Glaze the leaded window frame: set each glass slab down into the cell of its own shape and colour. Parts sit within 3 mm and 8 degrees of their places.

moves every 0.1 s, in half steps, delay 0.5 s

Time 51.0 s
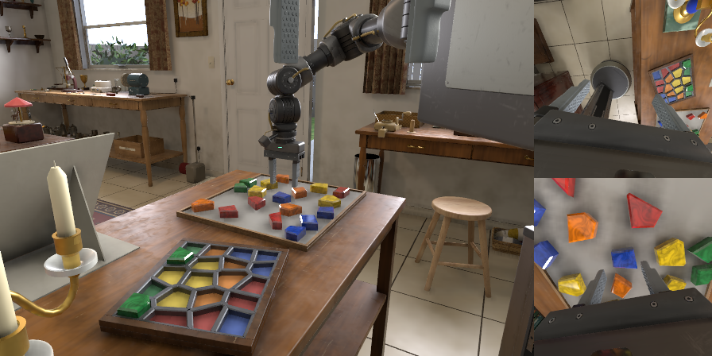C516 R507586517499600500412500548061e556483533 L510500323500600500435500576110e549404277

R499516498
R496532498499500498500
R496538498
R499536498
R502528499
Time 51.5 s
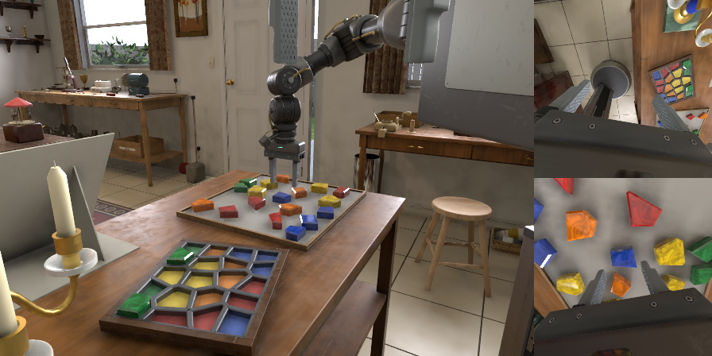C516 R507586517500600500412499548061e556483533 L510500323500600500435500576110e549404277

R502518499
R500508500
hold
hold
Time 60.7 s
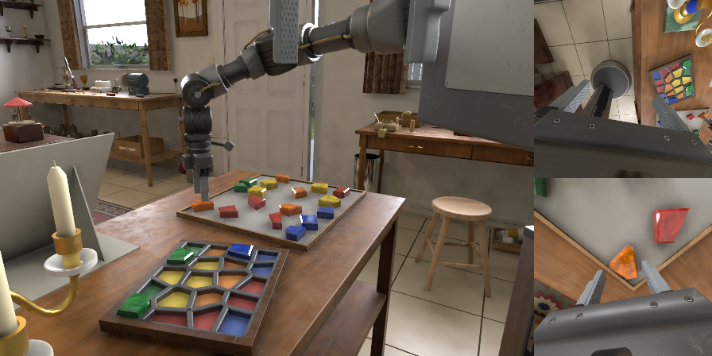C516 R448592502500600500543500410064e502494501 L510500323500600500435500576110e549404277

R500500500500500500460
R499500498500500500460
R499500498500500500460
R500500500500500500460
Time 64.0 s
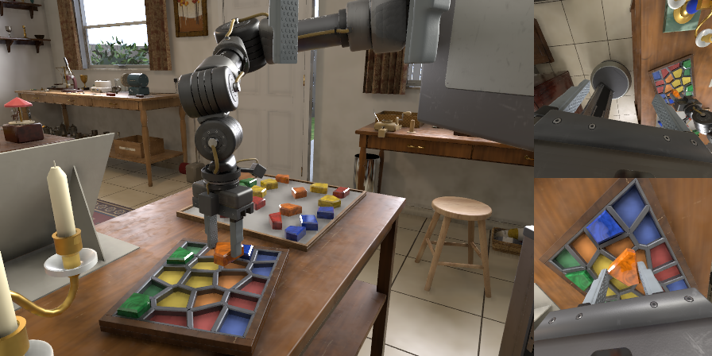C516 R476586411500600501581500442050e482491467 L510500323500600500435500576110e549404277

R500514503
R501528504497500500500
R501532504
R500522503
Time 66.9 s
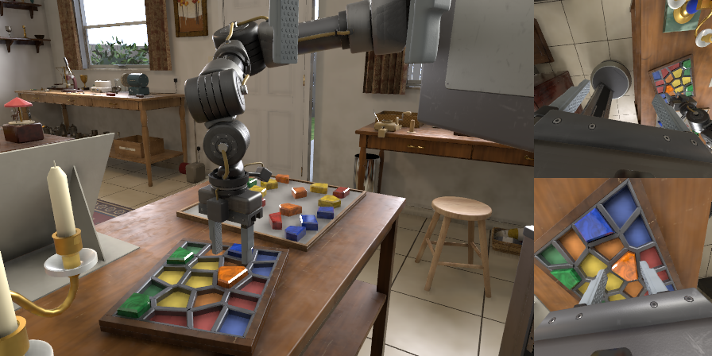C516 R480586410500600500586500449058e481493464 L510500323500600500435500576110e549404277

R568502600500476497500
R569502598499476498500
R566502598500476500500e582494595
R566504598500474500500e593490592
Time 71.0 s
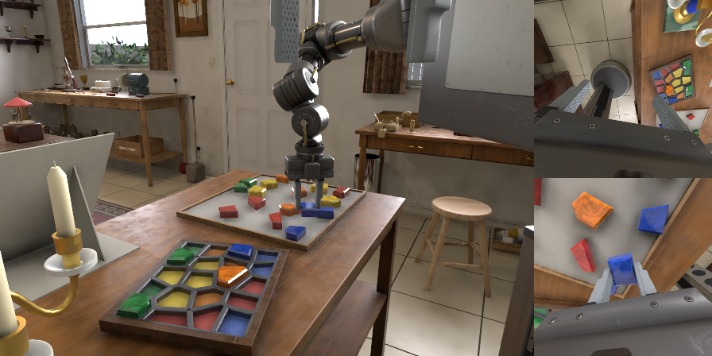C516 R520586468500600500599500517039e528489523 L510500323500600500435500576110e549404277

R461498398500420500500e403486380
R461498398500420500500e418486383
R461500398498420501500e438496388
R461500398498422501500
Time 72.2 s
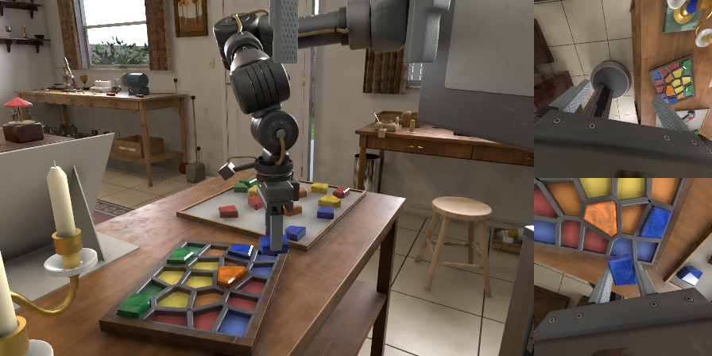C516 R498582411500600500474500597039e481489466 L510500323500600500435500576110e549404277

R468514416498426501500
R476514435498438501500
R484510459498456501500
Re503512485
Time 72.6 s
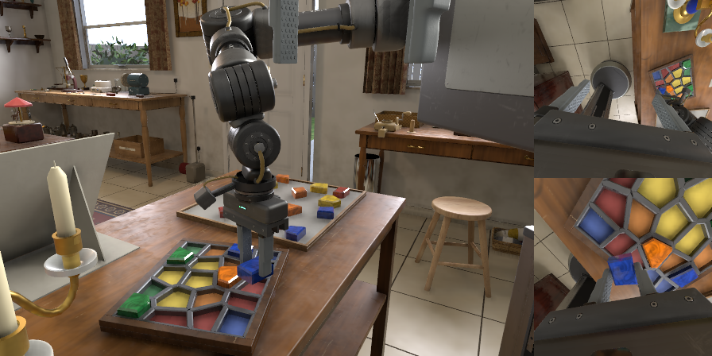C516 R490584390500600500427500568039e478488446 L510500323500600500435500576110e549404277

R499500498500494500500
hold
hold
R500516500500502500500
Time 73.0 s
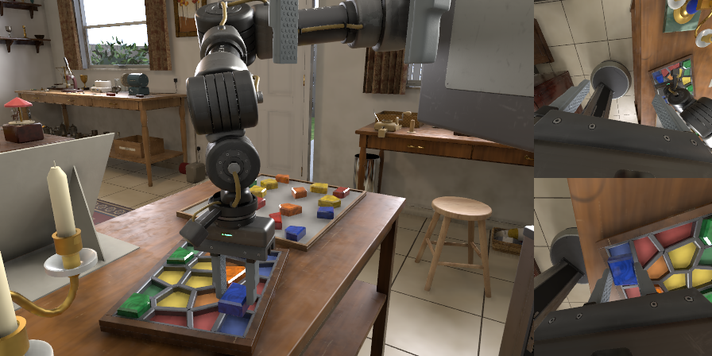C516 R484586374500600500403500526039e478488429 L510500323500600500435500576110e549404277

R500530503
R500532503501502502500
R498522501
R500518500
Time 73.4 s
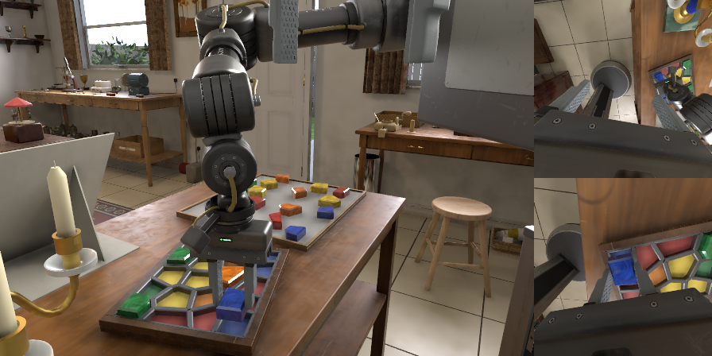C516 R483587373500600500402500520039e478490427 L510500323500600500435500576110e549404277

R503516500
R500514500
R500508500
R500504500
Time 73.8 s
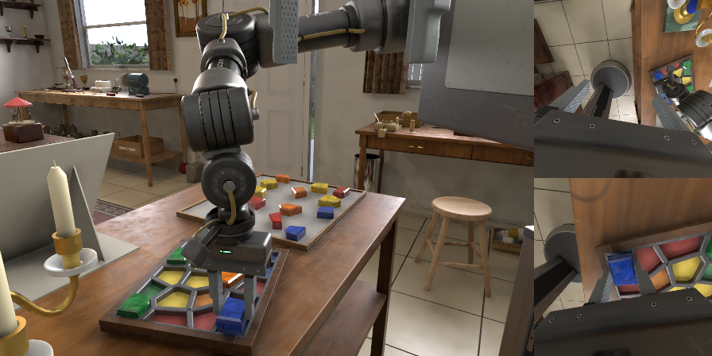C516 R483592374500600500402500522039e479493426 L510500323500600500435500576110e549404277

hold
hold
R500504500499500498514
hold
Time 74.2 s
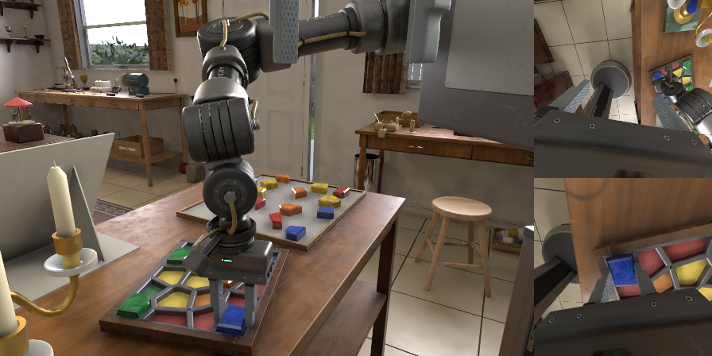C516 R483595374499600500402499522039e479495426 L510500323500600500435500576110e549404277

hold
R500504500500500500500
hold
R500502500
R500496500
R500486500
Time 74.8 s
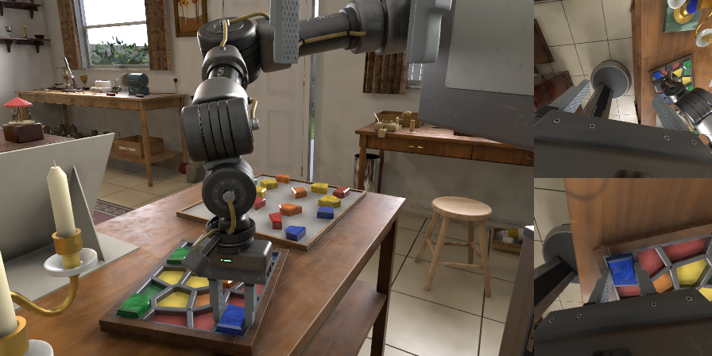C516 R483595374500600500402500522046e479495426 L510500323500600500435500576110e549404277

R500472500
R500460500
R500460510500506500500
R499470524499518498500
R496480549499534498500
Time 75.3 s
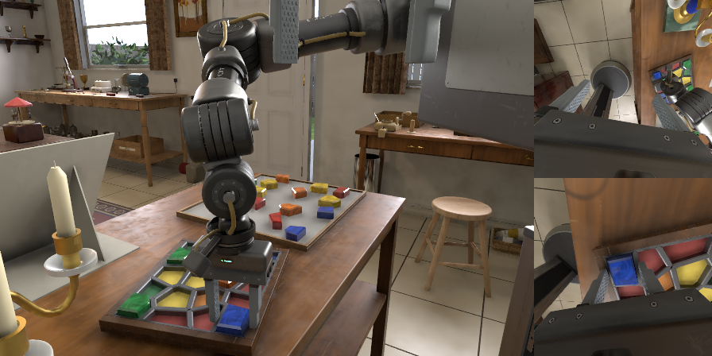C516 R483594374500600500402500522053e479495426 L510500323500600500435500576110e549404277

R496486578500546500500
R495488602500554500500
R493492619500556500500e506490619
R492496627502556499500
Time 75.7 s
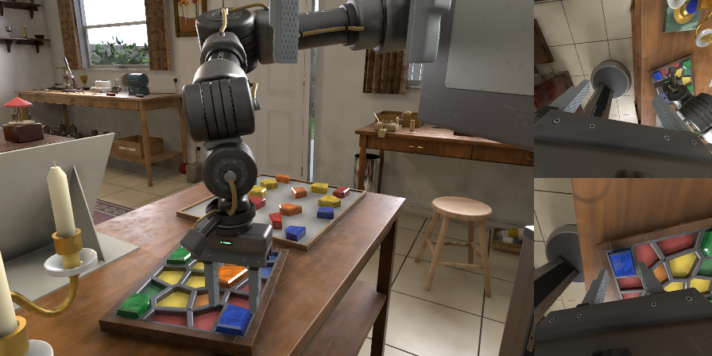C516 R483587376500600500404500527053e478490430 L510500323500600500435500576110e549404277

R490500631502556499500
R490500631500556500500
R492500630500556500500
R492500630500556500500
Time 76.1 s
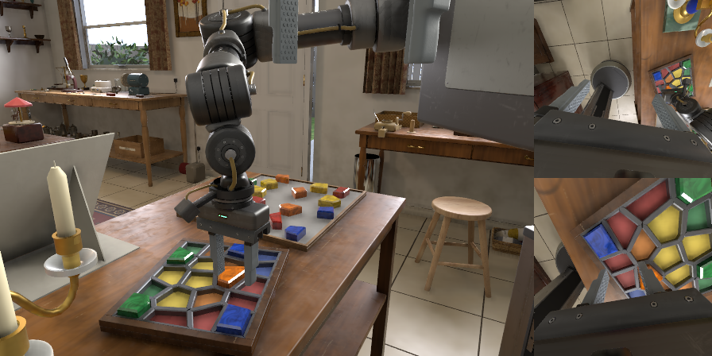C516 R482585391500600499416500555053e478490443 L510500323500600500435500576110e549404277

R494500629502554499500e555488610
R492500630502554499500e563486606
R492500630500556500500e569490598
R492500630500556500500e574494592
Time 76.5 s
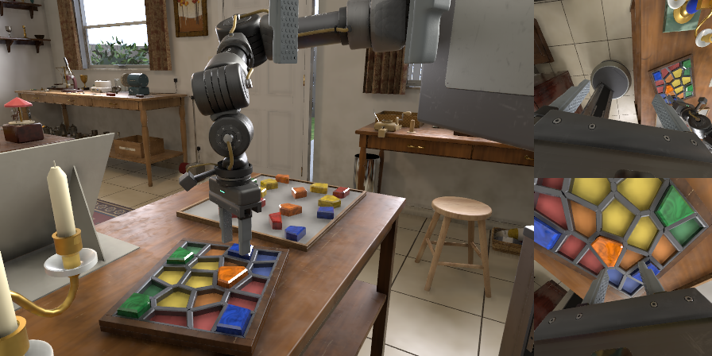C516 R480584418500600499444500583053e482488469 L510500323500600500435500576110e549404277

R492500630500556500500e574492582
R490500631500556500500
R492500630501556502500
R492498630501556502500
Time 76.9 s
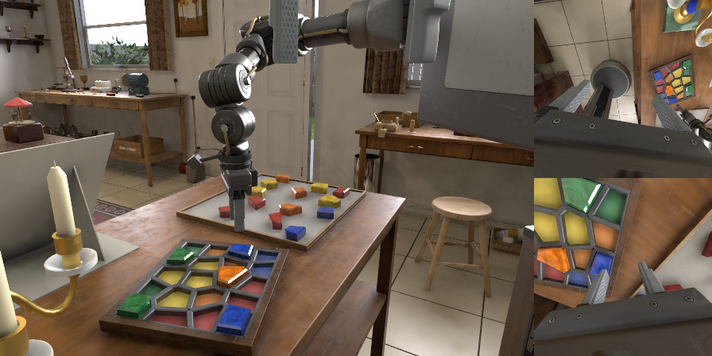C516 R478584447500600499484501599053e498486498 L510500323500600500435500576110e549404277

R492500630502556499500
R492500630502554499500
R490502631500556500500
R492502630501556502500
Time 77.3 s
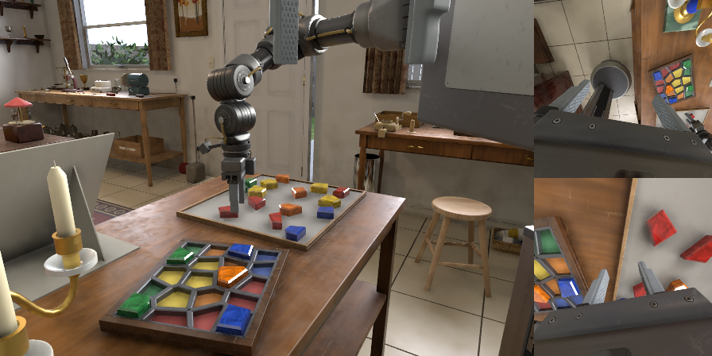C516 R477584474500600499524501597053e513485513 L510500323500600500435500576110e549404277

R492502630501556502500
R492504627503554500500e507500505
R493506624502556499500e496502495
R490504606500550500500e485506491
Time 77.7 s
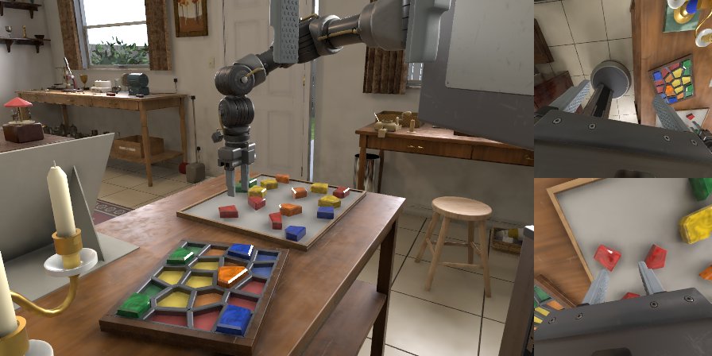C516 R475584497500600499555501583053e522485519 L510500323500600500435500576110e549404277

R494506585500542500500
R496504555503528500500
R497502525503514500500
hold
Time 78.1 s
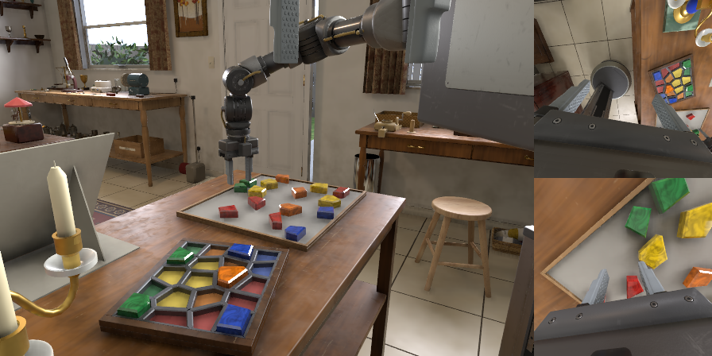C516 R474585523500600500583500556053e527485522 L510500323500600500435500576110e549404277

hold
hold
R499516496
R501532494
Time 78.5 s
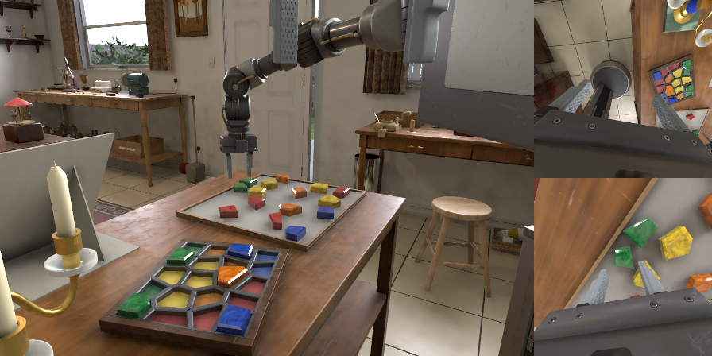C516 R473586539500600500595500532053e524487520 L510500323500600500435500576110e549404277

R501538494500502500500
R500534497
R500526500
R502520499
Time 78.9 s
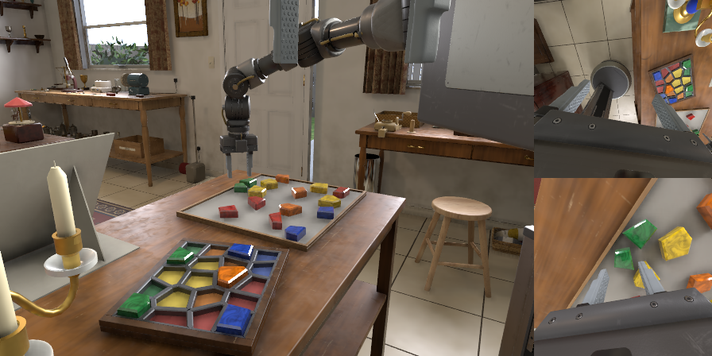C516 R472586539500600500595500532053e524487520 L510500323500600500435500576110e549404277

R500510500
hold
hold
hold
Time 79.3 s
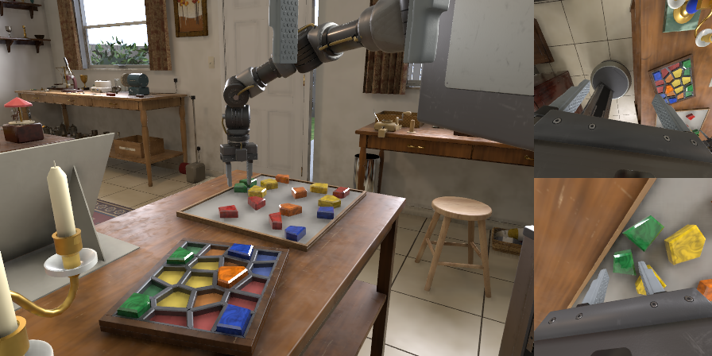C516 R472594538500600500595500531053e522490519 L510500323500600500435500576110e549404277

R500500500500500500460
R500500500500500500460
R502500499500498500460
R502498499500498500490
R500492500500500500490
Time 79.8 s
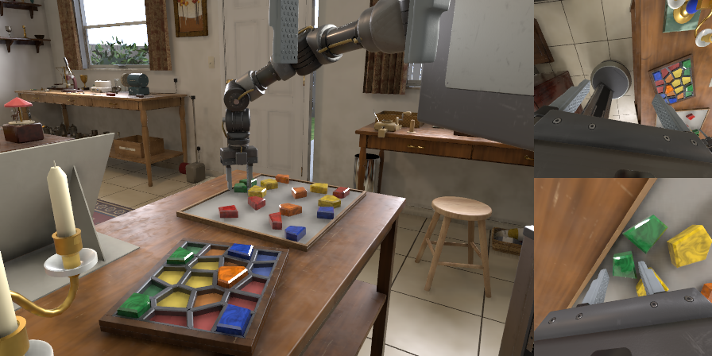C516 R472596538500600500595500531053e521492518 L510500323500600500435500576110e549404277

R500482500500502500490
R500468500
R500456500
R500454490500492500500
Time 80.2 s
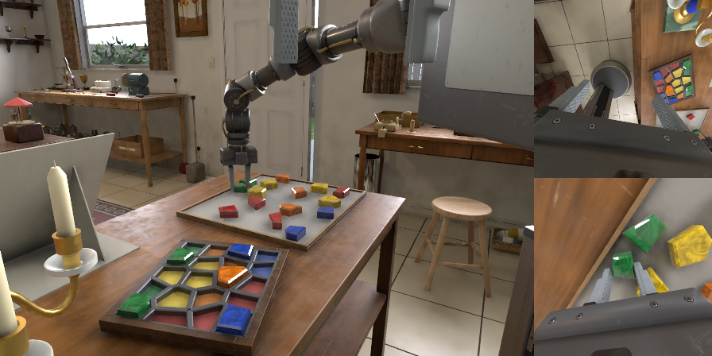C516 R472596538500600500595500531039e521492518 L510500323500600500435500576110e549404277

R497462477500480500500
R491470454500464500500
R485474430500450500500
R481478407500442500500
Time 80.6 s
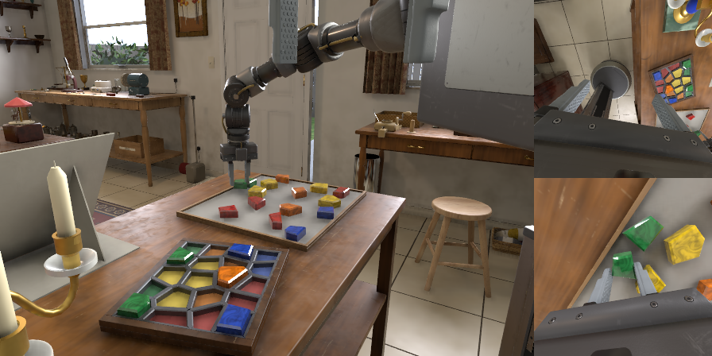C516 R472591538500600500595500531039e522490519 L510500323500600500435500576110e549404277

R480486390499440498500
R478492381499440498500e464490481
R476498378500440500500e457488473
R476498378500438500500
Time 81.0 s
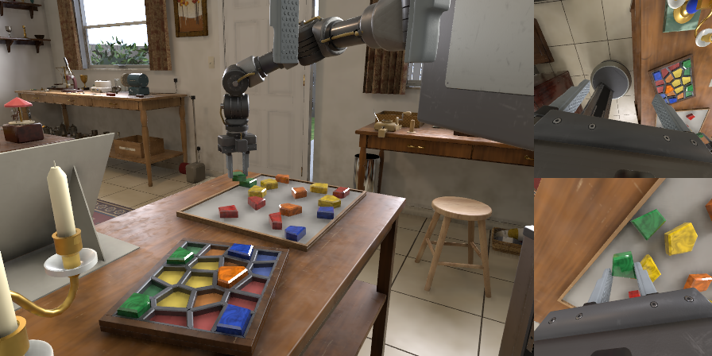C516 R471584532499600500588500547039e525486521 L510500323500600500435500576110e549404277

R477500380500440500500
R479500378499440498500
R477500380500440500500
R477500377500438500500
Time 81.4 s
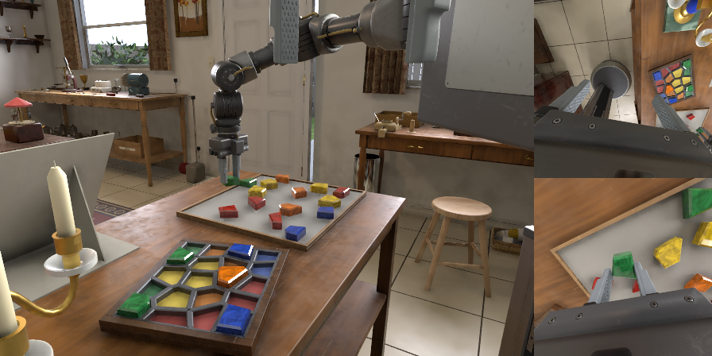C516 R467582510500600500561500579039e521484519 L510500323500600500435500576110e549404277

R477500380500440500500
R477498380499440498500e437496428
R477498380497440500500e438494424
R477500380498440501500
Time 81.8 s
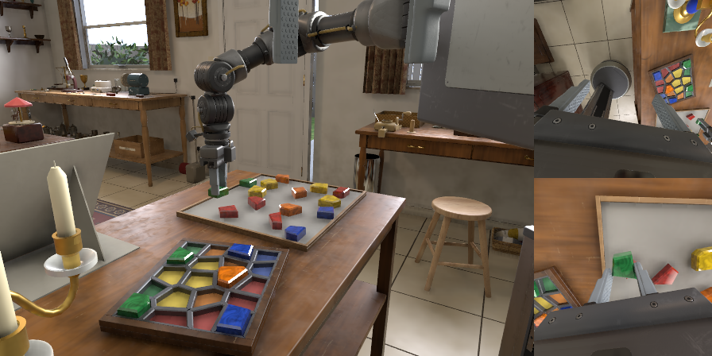C516 R462582482500600500518500598039e508483509 L510500323500600500435500576110e549404277

R478502381498440501500
R476500378500440500500
R476502381500440500500
R476504378500440500500
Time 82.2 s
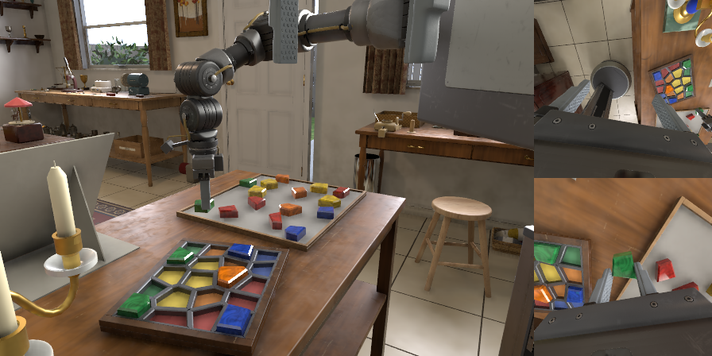C516 R457582458500600500475500597039e495483495 L510500323500600500435500576110e549404277

R477508380498440501500
R480510383498440501500
R481514387500440500500e476502381
R481514400501446502500
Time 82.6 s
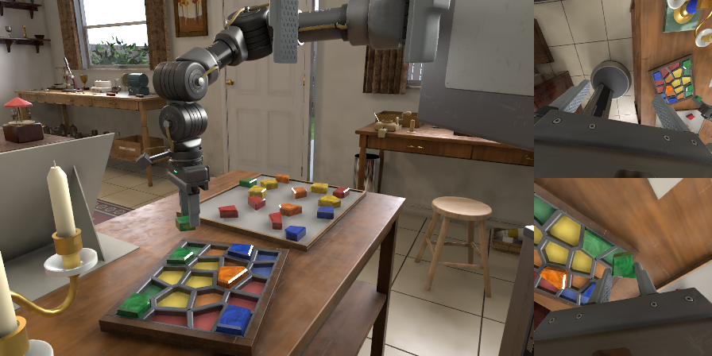C516 R452582433500600500437500578039e484483476 L510500323500600500435500576110e549404277

R483514419500454503500
R491510451498468501500
R498506478
R500500497500496500500
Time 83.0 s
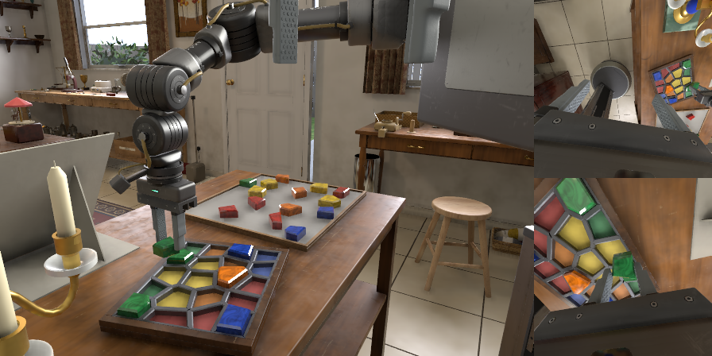C516 R449584412500600500413501549039e479484459 L510500323500600500435500576110e549404277

hold
hold
R498514501
R498528501
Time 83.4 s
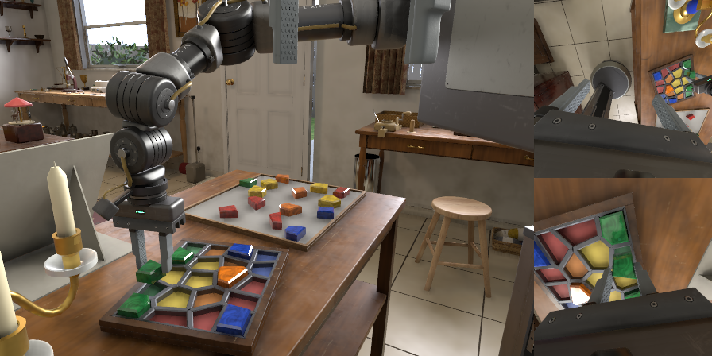C516 R446587398500600500403500523039e477485441 L510500323500600500435500576110e549404277

R501532502
R498522501
R500516500
R502516499
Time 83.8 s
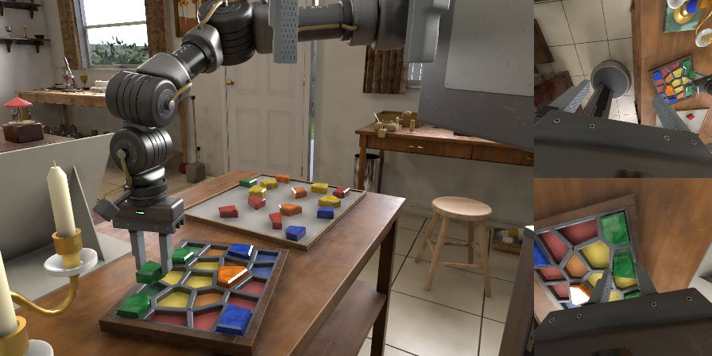C516 R446588398500600500402500522039e477486440 L510500323500600500435500576110e549404277

R500514500
R498510501
hold
hold
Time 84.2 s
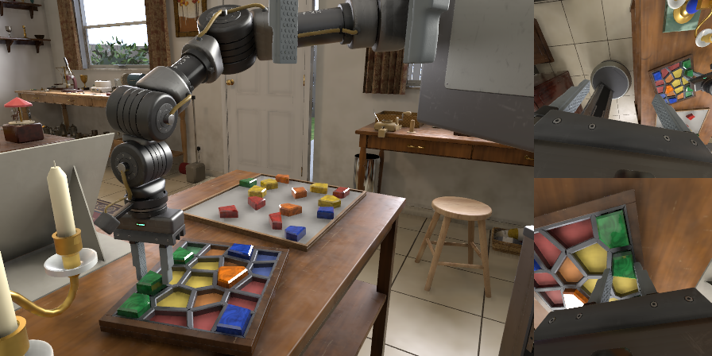C516 R446593398500600500403500522039e478489438 L510500323500600500435500576110e549404277

hold
hold
R500502500500500500521
hold
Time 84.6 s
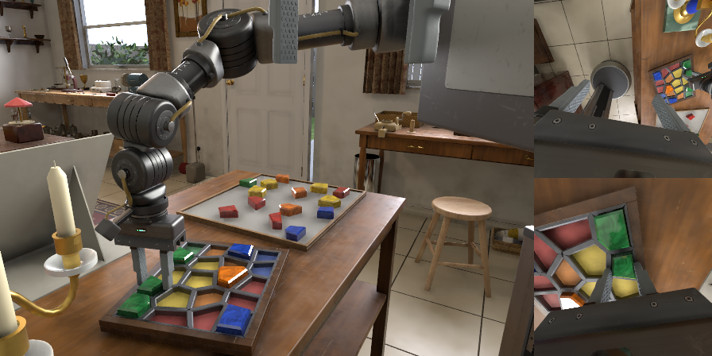C516 R446595398500600500403500522039e478491438 L510500323500600500435500576110e549404277

hold
hold
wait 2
R502494499
R500484500
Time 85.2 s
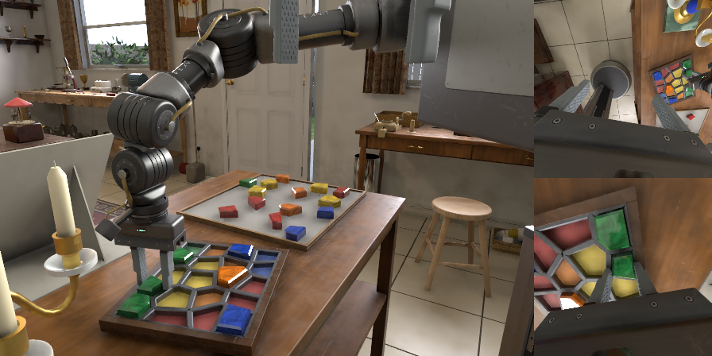C516 R446595398500600500403500522039e478491438 L510500323500600500435500576110e549404277

R500472500
R500462500
R503462507500510500500
R505472522500528500500
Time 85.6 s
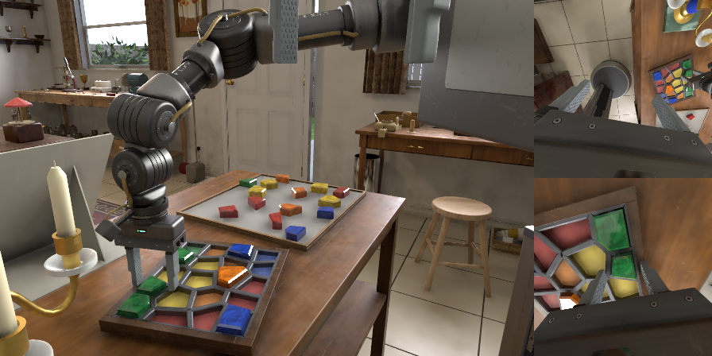C516 R446595398500600500403500522060e478491438 L510500323500600500435500576110e549404277

R510480541500548500500
R516486561500566500500
R521488583500578500500
R524494596500582500500
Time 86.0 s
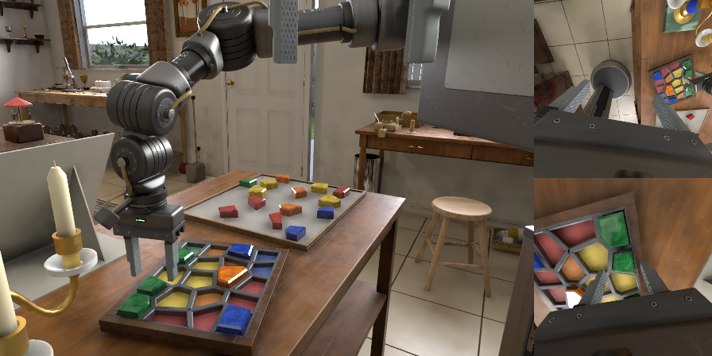C516 R446589398500600500403500523060e477488439 L510500323500600500435500576110e549404277

R526496605502582499500
R527498607500582497500
R527498604499582498500
R527500607500584500500e542502597
